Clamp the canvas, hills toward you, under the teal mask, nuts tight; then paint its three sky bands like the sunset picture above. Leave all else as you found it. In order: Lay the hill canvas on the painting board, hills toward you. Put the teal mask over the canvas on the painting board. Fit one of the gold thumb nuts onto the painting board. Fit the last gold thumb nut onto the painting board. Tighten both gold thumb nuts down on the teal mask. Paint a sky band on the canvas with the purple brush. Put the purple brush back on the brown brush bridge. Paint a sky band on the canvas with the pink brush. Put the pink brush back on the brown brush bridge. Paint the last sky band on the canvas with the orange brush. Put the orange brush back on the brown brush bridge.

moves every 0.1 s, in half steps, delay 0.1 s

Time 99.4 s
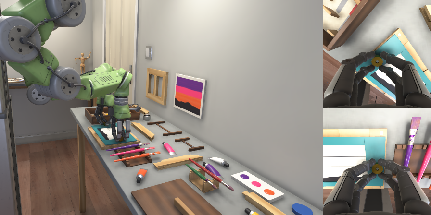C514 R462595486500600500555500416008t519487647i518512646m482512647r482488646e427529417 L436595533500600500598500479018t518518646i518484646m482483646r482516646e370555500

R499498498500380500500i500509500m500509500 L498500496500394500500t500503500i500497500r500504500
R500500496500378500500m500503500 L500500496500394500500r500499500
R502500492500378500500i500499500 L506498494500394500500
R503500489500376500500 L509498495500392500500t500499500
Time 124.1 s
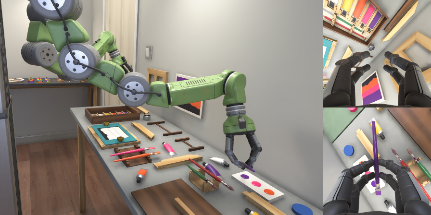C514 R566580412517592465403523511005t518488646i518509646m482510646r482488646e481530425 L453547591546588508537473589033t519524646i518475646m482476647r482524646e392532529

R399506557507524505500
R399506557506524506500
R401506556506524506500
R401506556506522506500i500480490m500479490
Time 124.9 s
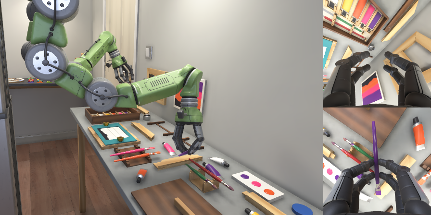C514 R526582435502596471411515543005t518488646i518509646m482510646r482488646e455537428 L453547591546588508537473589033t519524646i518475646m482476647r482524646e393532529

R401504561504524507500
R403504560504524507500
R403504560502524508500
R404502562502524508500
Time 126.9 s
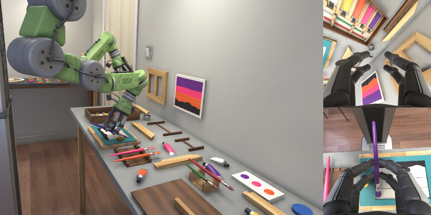C514 R450589491457587475453502588005t518488646i518509646m482510646r482489646e439524439 L453547592546588508537473589033t519524646i518475646m482476647r482524646e393532529

R487500526
R473500547
R462500564
R454500579499500503500
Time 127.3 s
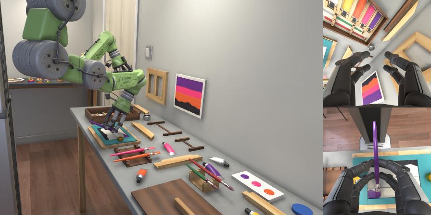C514 R447589498457587476454502589005t518488646i518509646m482510646r482488646e440524443 L453547591546588508537473589033t519524646i518475646m482476647r482524646e393532529

R449500587
R450498584
R456500574
R466500555
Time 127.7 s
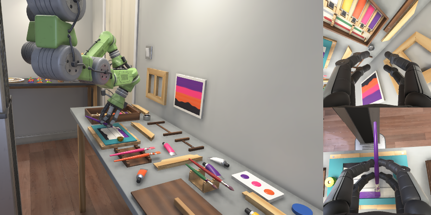C514 R437589515457586475453503588005t518488646i518509646m482510646r482488646e441522457 L453547592546588508537473589033t519524646i518475646m482476647r482524646e393532529

R475500534
R478500510
R479500491503500501500
R492498477
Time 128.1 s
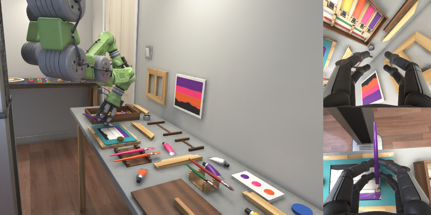C514 R432589522457587475454502589005t518488646i518509646m482510646r482488646e440521464 L453547592546588508537473589033t519524646i518475646m482476647r482524646e393532529

R507500467
R524500448
R537500430
R545500419
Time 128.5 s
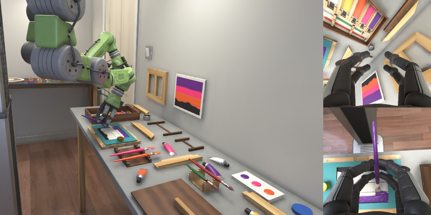C514 R434589514457587476454501589005t518488646i518509646m482510646r482489646e439522457 L453547592546588508537473589033t519524646i518475646m482476647r482524646e393532529

R547500415e501508440
R544500417e500510445
R540500423
R532500437
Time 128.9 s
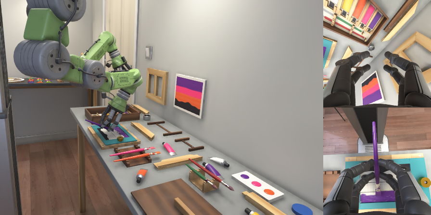C514 R444589498456587477454500589005t518488646i518509646m482510646r482489646e439524444 L453547591546588508537473589033t519524646i518475646m482476647r482524646e393532529

R523500454
R512500473
R506498485499500498500
R498482492502500492500
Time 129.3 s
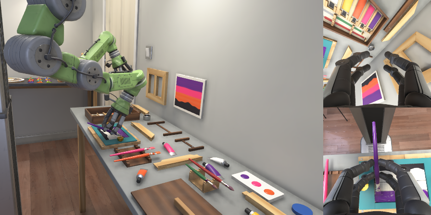C514 R448589490456587476454501589005t518488646i518509646m482510646r482489646e438524438 L453547591546588508537473589033t519524646i518475646m482476647r482524646e393532529

R494466489508500482500
R506464481513500474500e471510450 Le500498500
R526474468516500471500e470524441 Le500496500
R552496453516500471500
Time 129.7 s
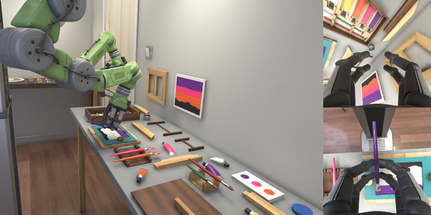C514 R449583487469594483454501589005t518488646i518509646m482510646r482489646e434523431 L453547592546588508537473589033t519524646i518475646m482476647r482524646e392532529

R575514445516500471500
R587526442515498469500
R586530444515498469500
R566540455512498475500
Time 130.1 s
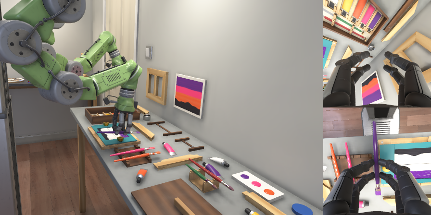C514 R465586477490599494454500589005t518488646i518509646m482510646r482489646e428532419 L453547591546588508537473589033t519524646i518475646m482476647r482524646e392532529

R543550470508500482500
R519550485
R506542494
R500524500
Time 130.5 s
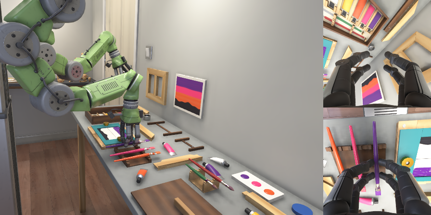C514 R473596472500600499454500589005t518488646i518509646m482510646r482489646e423539414 L453547591546588508537473589033t519524646i518475646m482476647r482524646e392532529

R500508500
hold
hold
Rt500511495i500484492m500484493r500517493
Rt500504499i500494498m500495498r500506498
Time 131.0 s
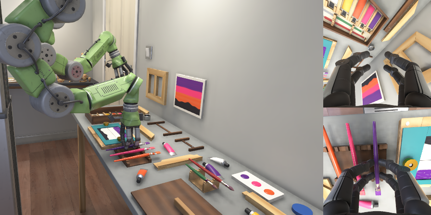C514 R474598472500600499454501589005t518488646i518509646m482510646r482488646e423540414 L453547591546588508537473589033t519524646i518475646m482476647r482524646e392532529

R499500498t500499500i500501500m500501500r500499500
Rt500499500i500501500m500501500
Rt500498500i500502500m500501500r500498500
Rt500498500i500502500m500502500r500498500
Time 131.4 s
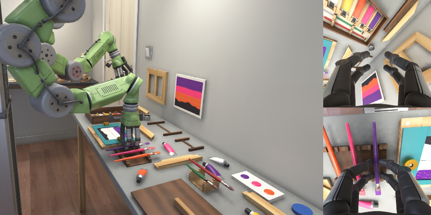C514 R474598472500600499454501589009t518486646i518511647m482513647r482486646e423540414 L453547591546588508537473589033t519524646i518475646m482476647r482524646e392532529

Rt500494500i500507500m500507500r500494500
Rt500492500i500511500m500510500r500491500
Ri500510500
Rt500496500
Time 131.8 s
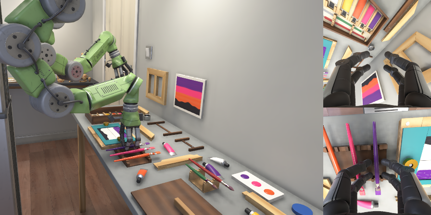C514 R474598472500600499454501589024t518479646i518519647m482520647r482480646e423540414 L453547591546588508537473589033t519524646i518475646m482476647r482524646e392532529

hold
Rm500501500
R499496498
R499476498
R502456492
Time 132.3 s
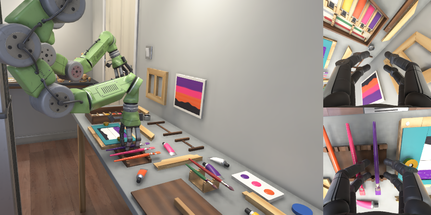C514 R474598472500600499454501589031t518477646i518523647m482523647r482477646e423540414 L453547591546588508537473589033t519524646i518475646m482476647r482524646e392532529

R515458469502498499500
R528476446500496500500
R528502446
R521524459500498500500
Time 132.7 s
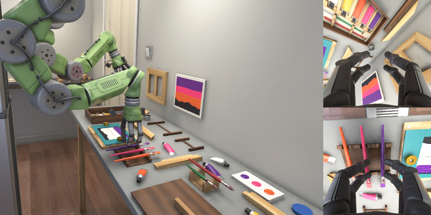C514 R477590466500600500452500588031t518477646i518523647m482523647r482477646e422538413 L453547591546588508537473589033t519524646i518475646m482476647r482524646e392532529

R511536478
R504536491
R499522498
R499508498
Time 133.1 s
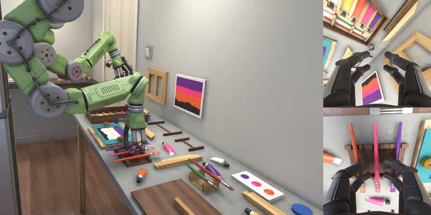C514 R480597461500600500452500587031t518477646i518523647m482523647r482477646e420540413 L453547591546588508537473589033t519524646i518475646m482476647r482524646e392532529

hold
hold
Rt500504500i500495500m500495500r500505500
hold
Rt500504500i500495500m500495500
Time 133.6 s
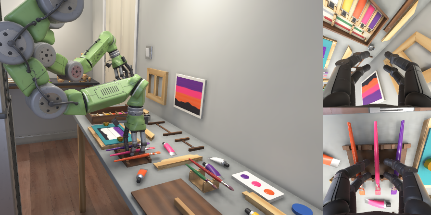C514 R480598461500600500452500588029t518477646i518523647m482522647r482477646e420540413 L453547591546588508537473589033t519524646i518475646m482476647r482524646e392532529

Rt500504500i500495500m500495500r500505500
Rt500504500i500495500m500495500r500505500
Rt500504500i500495500m500495500
Rt500504500i500495500m500495500r500505500
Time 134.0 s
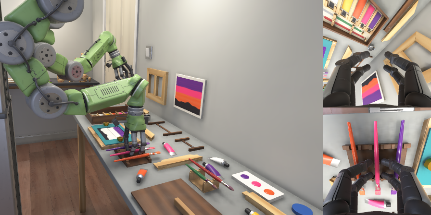C514 R480598461500600500452500588017t518483646i518516647m482516647r482484646e420540413 L453547591546588508537473589033t519524646i518475646m482476647r482524646e392532529

Rt500504500i500495500m500495500r500505500
Rt500504500i500495500m500495500r500505500
Rt500504501i500497500m500499500r500499500
Rt500503499i500494497m500493497r500506497
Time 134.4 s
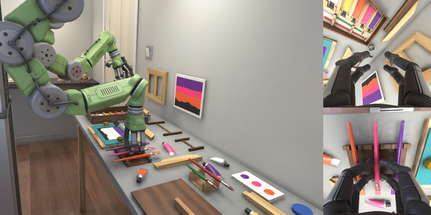C514 R480598461500600500452500588008t518487647i518512647m482512647r482487647e420540413 L453547591546588508537473589033t519524646i518475646m482476647r482524646e392532529

Rt500509496i500485493m500484493r500515493
Rt500514492i500478488m500477488r500523489
Rt500515492i500478488m500477488r500524488
R497490499r500523489
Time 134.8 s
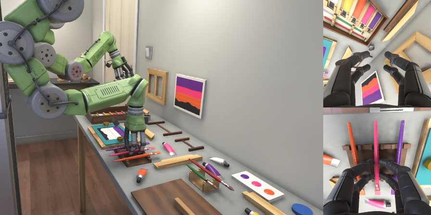C514 R480598461500600500452500588005t518489646i518510646m482511647r482488646e420540413 L453547591546588508537473589033t519524646i518475646m482476647r482524646e392532529

R497474499
R499460498i500479489
R499458498
R499468498
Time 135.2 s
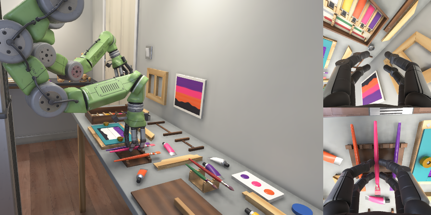C514 R480593461500600500452500588005t518489646i518510646m482510646r482488646e420539413 L453547591546588508537473589033t519524646i518475646m482476647r482524646e392532529

hold
R499496498
hold
hold
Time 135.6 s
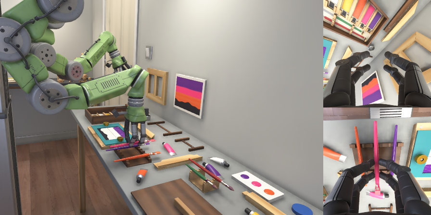C514 R480589461500600500452500588005t518489646i518510646m482510646r482488646e420537413 L453547591546588508537473589033t519524646i518475646m482476647r482524646e392532529

R532500492497494499500e516494516 Le497490495
R570500487495488496500
R598498488494484494500
R605500488493484495500
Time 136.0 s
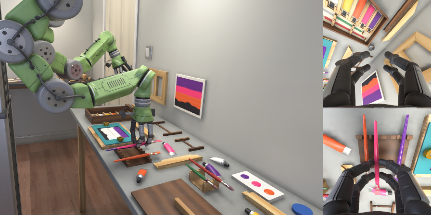C514 R489589460501600498447503585005t518489646i518510646m482510646r482488646e424537416 L453547591546588508537473589033t519524646i518475646m482476647r482524646e392530528

R607496478493482495500
R603496464492482493500
R596496446491480491500
R587494434489476492500
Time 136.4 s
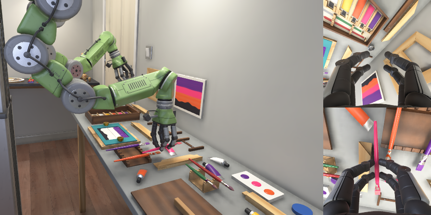C514 R511589454505600493437508577005t518489646i518510646m482510646r482488646e438538424 L453547592546588508537473589033t519524646i518475646m482476647r482524646e392530528

R579492423489474492500
R573492417487474493500
R565492410485472492500
R559490407485470492500
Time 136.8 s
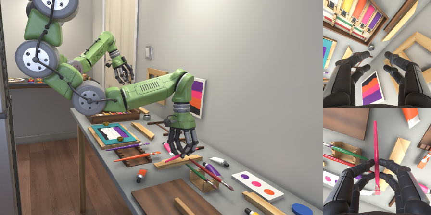C514 R527588438510599486425517564005t518489646i518510646m482510646r482488646e447539425 L453547591546588508537473589033t519524646i518475646m482476647r482524646e392530528

R559488408483468493500
R566486412481468494500
R578486421481470494500
R586488433482472496500
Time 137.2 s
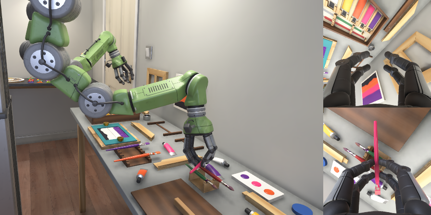C514 R540586420517596478414526543005t518489646i518510646m482510646r482488646e453540423 L453547591546588508537473589033t519524646i518475646m482476647r482524646e392530528

R593486440482472496500
R594486442482474496500
R594484447482474496500
R594484447482474496500
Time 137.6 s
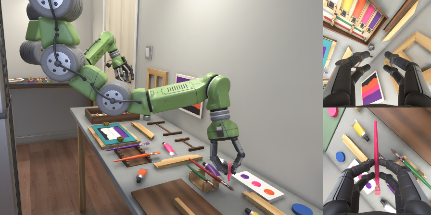C514 R560584407523593471408530523005t518489646i518510646m482510646r482488646e467537421 L453547591546588508537473589033t519524646i518475646m482476647r482524646e392530528

R593486449480476497500
R587496455477480496500
R556514474476488493500
R521532493476498490500
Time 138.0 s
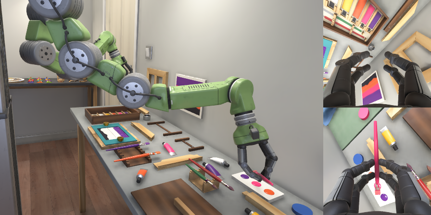C514 R578582397529588462406533505005t518489646i518510646m482510646r482488646e482530420 L453547591546588508537473589033t519524646i518475646m482476647r482524646e392530528

R497540506480502488500
R491536509482504487500
R492522507
hold
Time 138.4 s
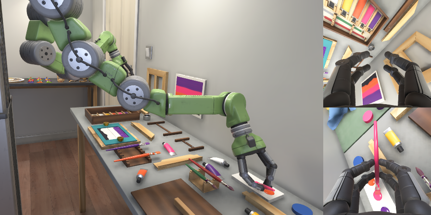C514 R579590398534579450408540501005t518489646i518510646m482510646r482488646e481533423 L453547591546588508537473589033t519524646i518475646m482476647r482524646e392530528

hold
hold
R502480495507498505500
R502460492516494509500
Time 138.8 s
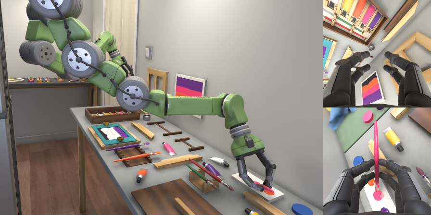C514 R579590398534580450408540501005t518489646i518510646m482510646r482488646e481533423 L453547591546588508537473589033t519524646i518475646m482476647r482524646e392530528

R492446498522496511500
R471452509523500513500
R440470528519508510500
R413492545514516508500
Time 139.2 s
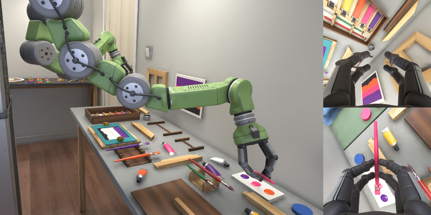C514 R576581399529588463406533505005t518489646i518510646m482510646r482488646e481531420 L453547591546588508537473589033t519524646i518475646m482476647r482524646e392530528

R400506554510520506500
R399506557508520507500i500480490e438532516 Le501498502
R399506557508520507500
R401506556508522507500
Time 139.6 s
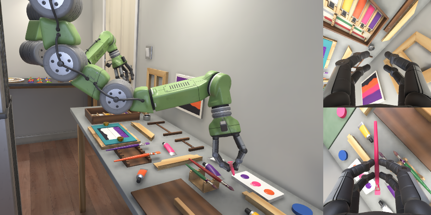C514 R556581410521592467406528519005t518489646i518510646m482510646r482488646e469536423 L453547591546588508537473589033t519524646i518475646m482476647r482524646e392530528

R401506556507522508500
R402506558507522510500
R401504561507522510500
R402504562507522508500
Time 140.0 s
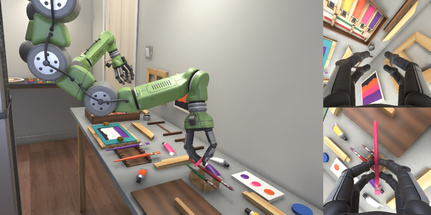C514 R536583422512594469409523534005t518489646i518510646m482510646r482488646e456539425 L453547591546588508537473589033t519524646i518475646m482476647r482524646e392530528

R405504563505522509500
R406504565505522509500
R407502567505522509500
R406504565505522509500
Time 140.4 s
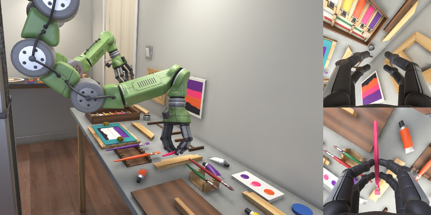C514 R516583436503596471414517548005t518489646i518510646m482510646r482488646e445538425 L453547591546588508537473589033t519524646i518475646m482476647r482524646e392530528

R404502562505522509500
R402502558505522509500
R401500556503522510500e466458489 Le500502500
R399500557503520510500
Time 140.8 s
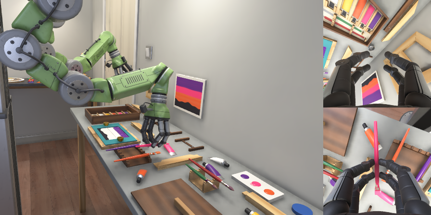C514 R496584449494596474421512561005t518489646i518510646m482510646r482488646e436532424 L453547591546588508537473589033t519524646i518475646m482476647r482524646e392530528

R399500557503520510500
R401502556503522510500e481482490
R403500560501522511500e488488495 Le500502500
R405498563501522511500e496492500 Le500504500
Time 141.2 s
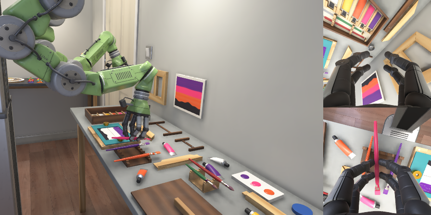C514 R476584461486596477430507571005t518489646i518510646m482510646r482488646e430526421 L453547591546588508537473589033t519524646i518475646m482476647r482524646e392530528

R406498565501522511500e499496503
R406498565501522511500e501500506
R406498565501522511500e504502511
R409500563500522512500e506500519
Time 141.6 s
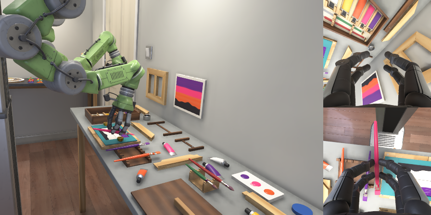C514 R457583475476595480441502581005t518489646i518510646m482510646r482488646e430525422 L453547591546588508537473589033t519524646i518475646m482476647r482524646e392531528

R427508554495518516500
R449520544491514521500
R476528527489510522500t500515492m500478489
R496530514490504519500
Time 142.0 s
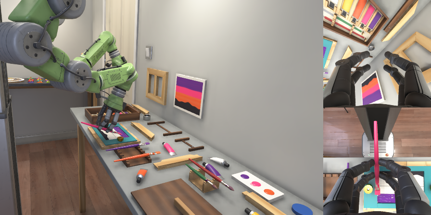C514 R443586485463591478450501587005t518489646i518510646m482510646r482488646e432524428 L453547591546588508537473589033t519524646i518475646m482476647r482524646e392531528

R507518505495502512500
R506506503498500505500
R497502511
R486500524
